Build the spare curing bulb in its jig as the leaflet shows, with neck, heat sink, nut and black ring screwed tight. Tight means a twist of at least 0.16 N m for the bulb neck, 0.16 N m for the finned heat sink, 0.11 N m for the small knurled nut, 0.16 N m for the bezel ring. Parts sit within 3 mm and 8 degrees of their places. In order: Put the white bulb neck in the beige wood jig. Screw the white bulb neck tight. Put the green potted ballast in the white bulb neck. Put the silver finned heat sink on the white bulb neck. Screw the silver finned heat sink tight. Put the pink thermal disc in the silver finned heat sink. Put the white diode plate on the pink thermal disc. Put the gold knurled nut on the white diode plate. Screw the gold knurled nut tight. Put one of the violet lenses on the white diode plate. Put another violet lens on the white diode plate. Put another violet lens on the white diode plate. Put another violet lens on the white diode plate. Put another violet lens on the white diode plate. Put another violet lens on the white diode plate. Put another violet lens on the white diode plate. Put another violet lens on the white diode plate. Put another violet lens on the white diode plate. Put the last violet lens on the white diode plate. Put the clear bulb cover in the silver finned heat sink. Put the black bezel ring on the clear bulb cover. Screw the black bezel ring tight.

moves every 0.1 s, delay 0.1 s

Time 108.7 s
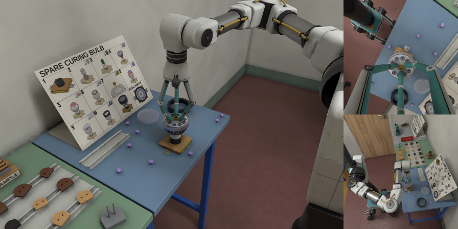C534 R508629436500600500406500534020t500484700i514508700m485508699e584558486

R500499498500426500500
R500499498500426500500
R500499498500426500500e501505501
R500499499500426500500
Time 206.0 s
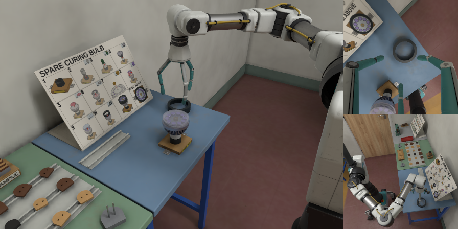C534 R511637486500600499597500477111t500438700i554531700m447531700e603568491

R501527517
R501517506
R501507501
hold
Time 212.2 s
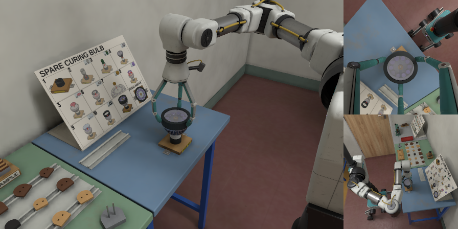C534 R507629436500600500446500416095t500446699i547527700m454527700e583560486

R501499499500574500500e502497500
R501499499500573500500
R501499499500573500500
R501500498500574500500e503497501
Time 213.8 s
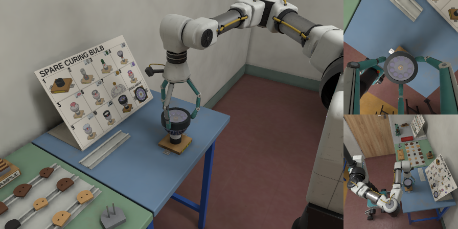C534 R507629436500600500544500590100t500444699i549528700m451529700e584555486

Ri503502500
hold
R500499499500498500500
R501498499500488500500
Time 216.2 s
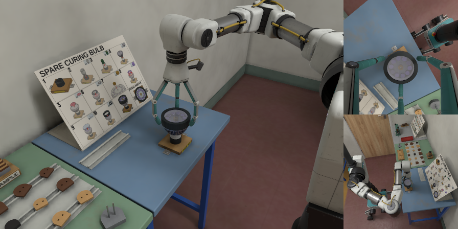C534 R507629436500600500512500401106t500441699i551530700m448530700e583561486

R500499499500430500500
R500498499500429500500
R500499499500429501500t500503500i498498500m502499500e503503501
R500499498500429501500t500505500i496497500m504497500
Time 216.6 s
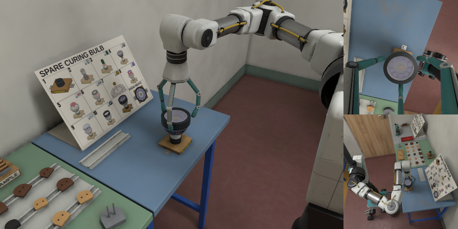C534 R507629436500600500588500453106t500441699i551530700m449530700e583563487

R500499499500432500500t500505500
R500499498500442500500t500505500i496498500m504497500
R500499499500457500500t500505500i496498500m504498500
R501499498500484500500t500501500i496498500m504498500
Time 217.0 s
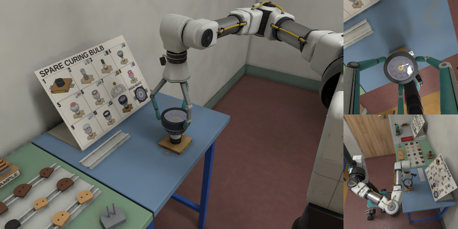C534 R507629436500600500599500517097t500446699i548528700m452527700e583564487

R501499499500512500500t500503500e503497501
R501499499500539500500t500507500i493496500m507496500
R500499499500557500500
R501499498500567500500i492497500
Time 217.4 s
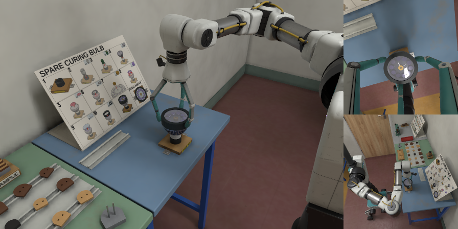C534 R507629436500600499600500501095t500446699i547527700m453527700e584563487

R501499498500570500500i492497499e503497501
R501499498501571500500m507495499
R501499498500571500500
R500499498500571500500
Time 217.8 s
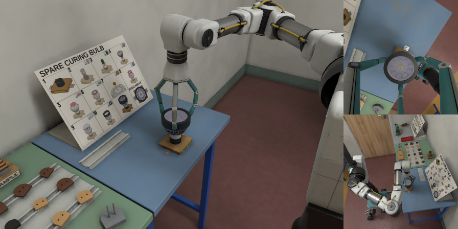C534 R507629436500600500568500426094t500447699i546527699m453526700e584562487

R500499499500570500500e501497500
R500499498500570499500
R500499498500570499500
R500499498500571500500e501497500
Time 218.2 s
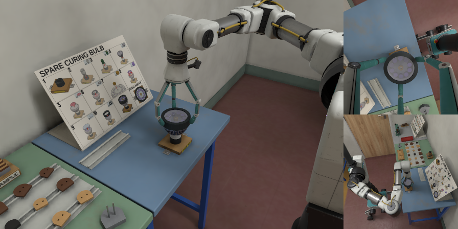C534 R507629436500600500490500401094t500447699i546527699m453526699e583561486

R500499499500571500500
R500499498500571500500
R500499498500571500500e503496501
R500499499500571500500
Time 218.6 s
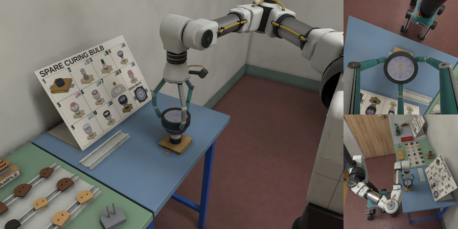C534 R507630436500600500413500451094t500447699i546527699m453526699e583560486

R500499499500570500500
R500499499500570500500
R500499499500570500500e503497501
R500499499500571500500
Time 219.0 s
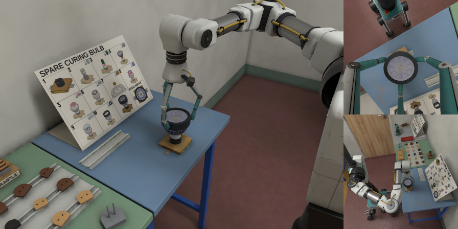C534 R507630436501600500403501522094t500447699i546527699m453526699e583559486

R500499499500571501500
R500499499500571500500e504496501
R501499499501571500500
R500499499500571500500
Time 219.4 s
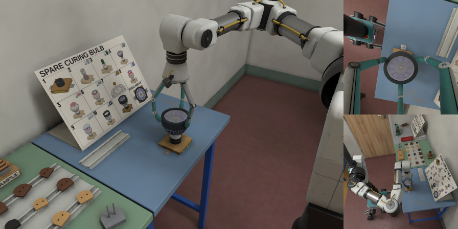C534 R507630436500600499453501588094t500447699i546527699m453526699e584557486

R500499499501568500500t500505500i495497500m505497500
R501499499500559500500t500502500i498499500m502499500e503498501
R501499499500545500500t500499500i501500500m499500500
R501499499500527500500t500499500i501501500m499501500
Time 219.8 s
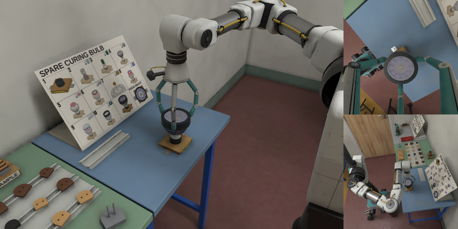C534 R507630436500600499534500594096t500446699i547527699m453527699e584556486

R501498499500513500500t500498500i502501500m498501500
R500498498t500498500i502502500m498501500
Rt500495500i504503500m496502500
R500499498t500496500i503502500
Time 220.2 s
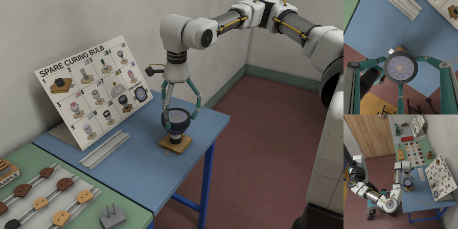C534 R507630436500600499544501590100t500444699i549528699m451528699e584556486

Rm498502500
R500499499501494500500m499501500
R500499499501483500500
R500499498500467500500
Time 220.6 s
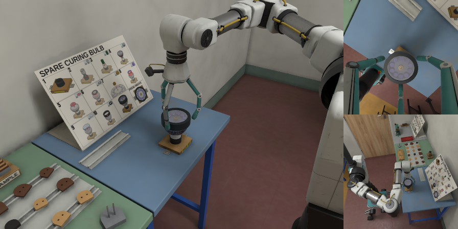C534 R507630436500600500538500592107t500440700i552530699m448530699e584556486

R501499498500451500500e502502501
R501499499500438500500
R501499499500432500500
R500499499500430500500
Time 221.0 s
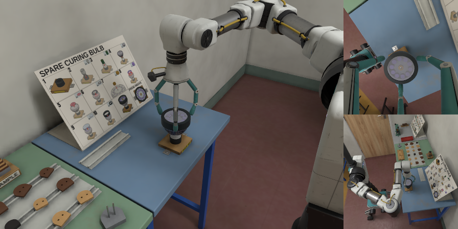C534 R507629436500600500483500599107t500440700i552530699m448530699e584557486

R500499499500430500500e502504501
R500499499500430500500
R500499498500429500500
R500499498500429500500
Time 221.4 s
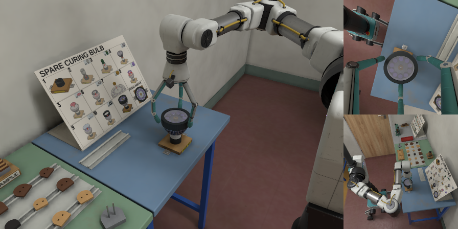C534 R507629436500600500415500553107t500440700i552530699m448530699e584558486

R500499498500429500500e503504502
R500499499500430500500
R501498498500430500500
R500499499500430500500e502503501
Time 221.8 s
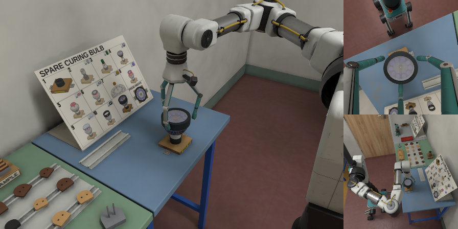C534 R507630436500600500404500471107t500440700i552530699m448530699e584560486

R500499499500429500500
R500499499500429500500
R501499498500429500500
R501499498500430500500e502504501
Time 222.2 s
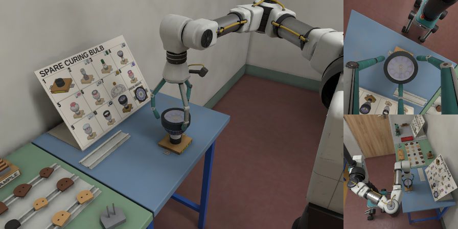C534 R507630436500600500459500409107t500440700i552530699m448530699e583561486

R500499498501430501500
R500498499501430501500
R500499499500429500500e502503501
R501499499500429500500
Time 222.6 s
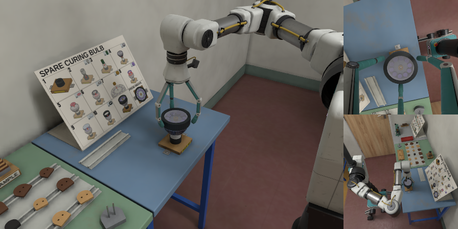C534 R507629436500600500541500409107t500440700i552530699m448530699e584562487

R500499499500429500500
R500499498500430500500t500505500i495498500m505497500
R500499499500430500500e502502501
R500499498500435500500t500505500i495497500
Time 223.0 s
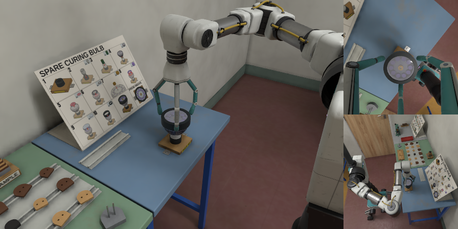C534 R507630436500600499598500480099t500444700i548528699m452528699e583563487

R501498499500446501500t500505500i496497500m505497500
R501499498500467501500t500505500i496497500
R500499499500495500500t500501500i499499500m501500500
R500499499500524500500t500505500i494496500m506497500
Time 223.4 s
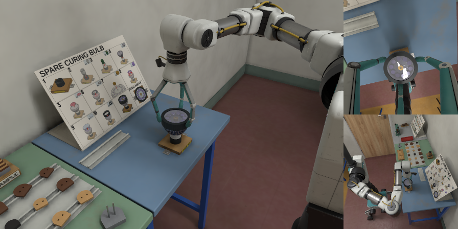C534 R507630436500600499596500527095t500446700i547528699m453527699e584564487

R500499499500548500500t500506500i492495500m508495500e503497501
R500499499501562500500
R500499498501569500500
R500499498500570500500
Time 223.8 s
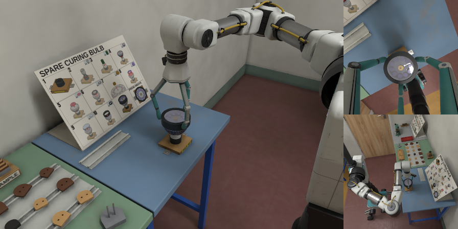C534 R507630436500600500596500473094t500446700i546527700m454527700e583563487

R500499499500571500500e503497501
R501499499500571500500
R500499499500571500500
R500499499500570500500
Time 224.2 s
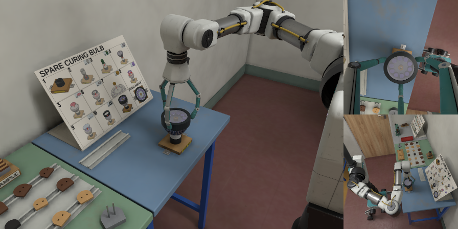C534 R507630436500600500543500410094t500446700i547527700m454527700e584562487

R501499499500570500500e501497500
R501499499500570500500
R500499498500571500500i492497500m507494500
R500499498500571500500e501497500
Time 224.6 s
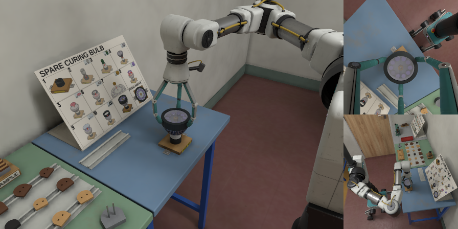C534 R507630436500600500461500408094t500447700i546527700m454527700e584561487

R500499498500571500500
R500499499500571500500
R501499499500570500500e503496501
R501499499500570500500
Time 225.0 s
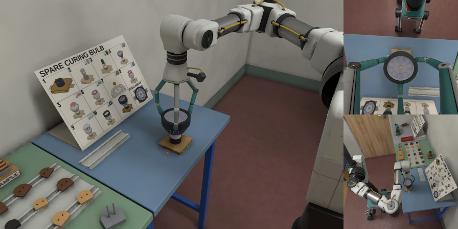C534 R507630436500600500402500479094t500446700i546528700m454526700e584560486

R500499499500570500500
R500499498500571500500
R500499499500571500500e503496501
R501499498500571500500
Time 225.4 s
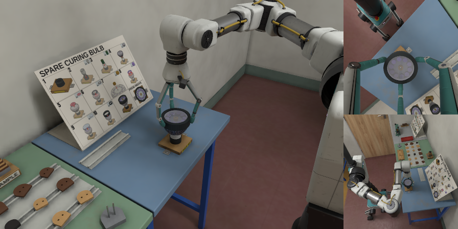C534 R507630436500600500413500550094t500446700i546528700m454526700e583558486

R501499499500571500500i493495499m508495499
R501499498500571500500e503497501
R500499499500570500500
R500499498500565500500t500503500i496498500m504497500
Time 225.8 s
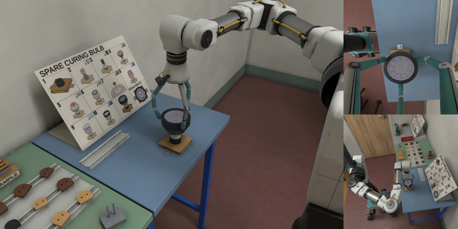C534 R507630436500600500481500598094t500447700i547527699m454527699e584557486

R500499498500554500500t500501500i499500500m500499500
R500499498500538500500t500499500i501501500m499500500
R500499499500521500500t500498500i501501500m498500500e503498501
Rt500497500i502501500m498501500
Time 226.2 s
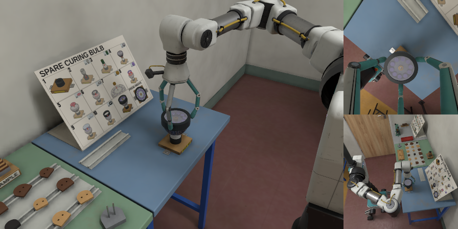C534 R507630436500600499542500591097t500445700i548528699m452528699e584556486

Rt500497500i502501500m498501500
Rt500496500i503502500m496502500
Ri503501500m497502500
R501499498500495501500
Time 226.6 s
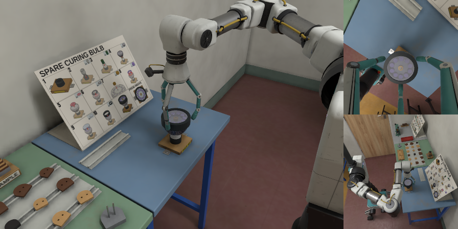C534 R507630436500600499544500590105t500441700i550530699m449529700e584556486

R501499498500484501500
R501499498500468500500
R500499499501450500500
R500499499501438500500e500503500
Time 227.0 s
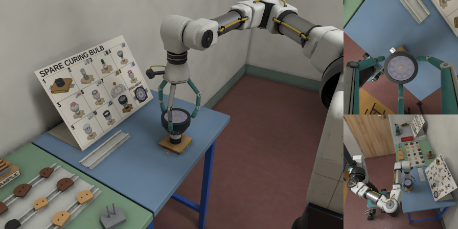C534 R507630436500600499513501599106t500441700i551530699m449530700e584557486

R500499499500432500500
R500498499500430500500
R500499498500429500500e501504501
R500499499500429500500
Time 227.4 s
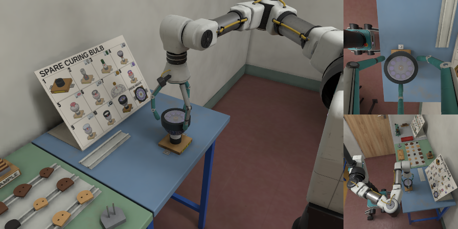C534 R507630436500600500428500569106t500441700i551530699m449530700e584558486

R501499498500429500500
R500498499500430500500
R500499499500430500500e502504501
R500499499500430500500
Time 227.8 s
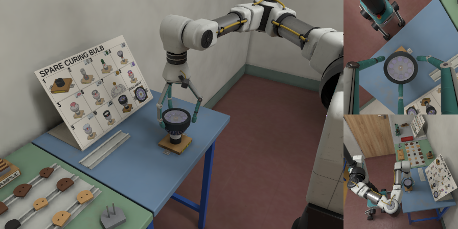C534 R507630436500600500400500503106t500441700i551530699m449530700e584559486

R500499498500429500500
R501499498501429500500e500503500
R501499499501429500500
R501499499500430500500
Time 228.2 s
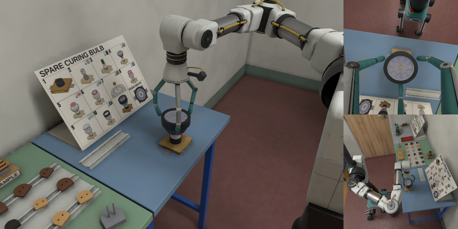C534 R507630436500600500432500426106t500441700i551530699m449530700e583560486

R500499498500430500500
R500499498500430500500e502503501
R500499498500429500500
R500498499500429500500
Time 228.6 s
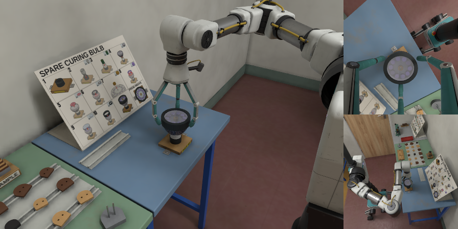C534 R507630436500600500510500401106t500441700i551530699m449530700e583561486

R500499499500430500500e502503501
R500499499500430501500
R501499499500430501500
R501499499500429501500t500505500i496497500m504497500
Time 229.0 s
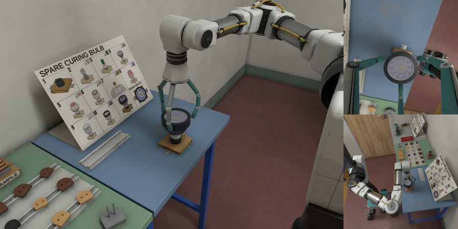C534 R507630436500600500581500442106t500441700i551530699m449530700e584563487

R500499499501429500500e500503500
R500499498501435500500i496497500m504497500
R500498498500446500500t500505500i495498500m504498500
R501499498500467500500i495498500m505498500
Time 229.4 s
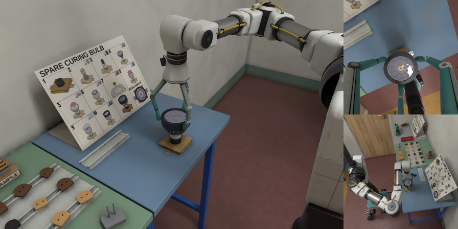C534 R507630436500600500599500516097t500446700i547528699m452527699e583563487

R500499499500495500500t500501500i498499500m502500500
R500499499500524500500t500505500i493495500m507496500e501498500
R500499499500548500500t500509499i489492499m512494499
R501499499500562500500i488493499m511493499
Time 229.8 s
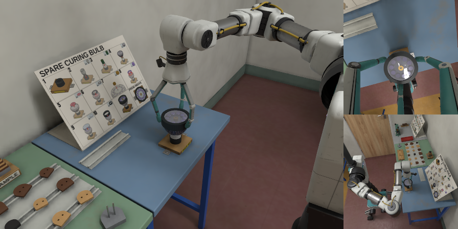C534 R507630436500600500600500503094t500447700i547527700m454527700e583563487

R501499499500569500500e503497501
R501499499500570500500
R500499499500571500500
R500499499500571500500
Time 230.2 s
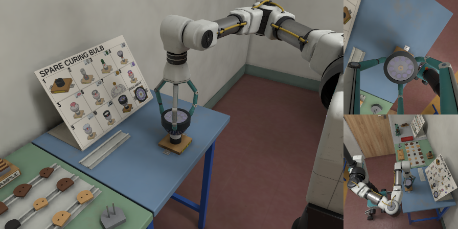C534 R507630436500600500561500421094t500447699i546527699m453526699e584562487

R500499499500571500500e501498500
R501499498500570500500
R501499498500570500500
R501499498500570500500e500496499
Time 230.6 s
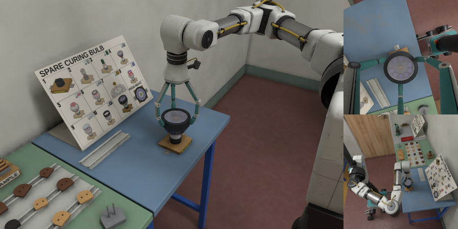C534 R507630436499600500492500400094t500447699i546527699m453526699e584562487

R500499499500571499500
R500498498500571499500
R500499498500571500500e501497500
R501499498500570500500
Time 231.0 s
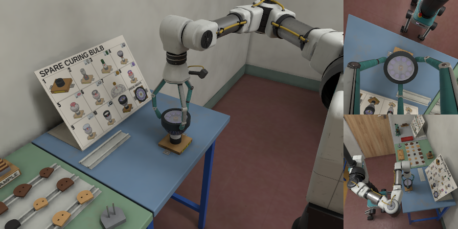C534 R507630436500600500420500440094t500447699i546527699m453526699e583560486

R501499498500570500500
R500499499500571500500e501497500
R500499499500571500500
R500498498500571500500
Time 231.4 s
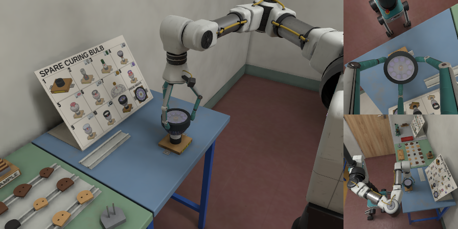C534 R507630436500600500402500521094t500447699i547526699m454527699e584559486

R500498498500571500500e501498500
R500498498500571500500i487498500m509491500
R500499499500571500500i485503500m506486500e502495500
R501499499500572500500m506484499
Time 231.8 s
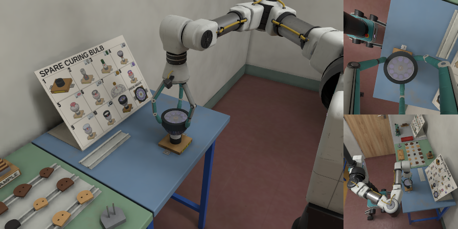C534 R507630436500600500459500591094t500447699i547524700m455529700e584558486

R501499499500572500500
R501499499500567500500
R500499499500556500500e503498501
R500499499500540500500i486498499m508491499
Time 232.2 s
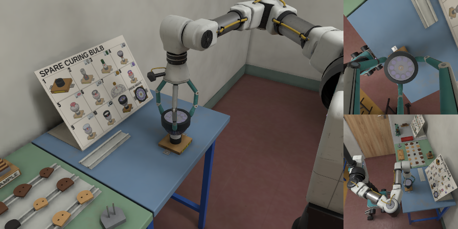C534 R507630436500600500525500597094t500447699i548526700m454526699e584557486

R500499499500523500500
hold
hold
hold
